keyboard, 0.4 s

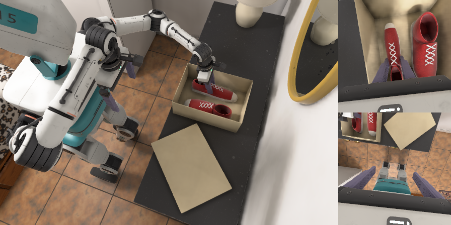R -189 723 415, 0 100 0, -35 0 -94, 128. L 164 1068 624, 24 97 -9, -34 0 -94, 36. Camera 1133, -4 91 42, 100 5 0

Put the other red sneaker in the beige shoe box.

L> f7 z32
